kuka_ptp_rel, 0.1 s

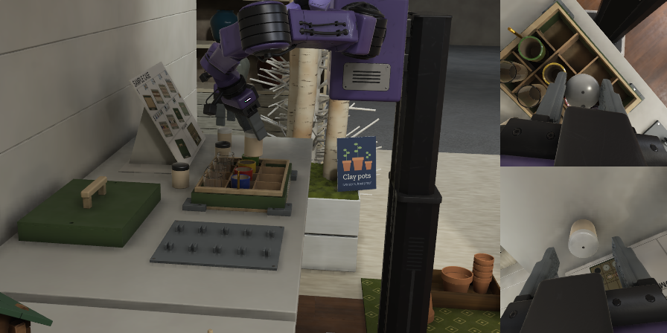R joints 116 70 38 109 -70 -72 -108, 444 -365 87, 0 0 -100, 28 96 0, 74. L joints 100 53 65 126 -43 -77 -60, 309 104 160, -39 -30 -87, -60 80 -1, 46. Torso joints 833. Base. Camera 174 1701 533, 9 -96 -28, -100 -10 2

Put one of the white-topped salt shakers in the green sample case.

R: PTP_REL {A1 -0.12, A2 -0.11, A3 0.02, A4 -0.13, A5 0.02, A6 0.12, A7 -0.09}
L: PTP_REL {A1 -1.63, A2 0.34, A3 -0.48, A4 0.96, A5 -2.21, A6 0.18, A7 -0.89}
L: GRIP(40.4)
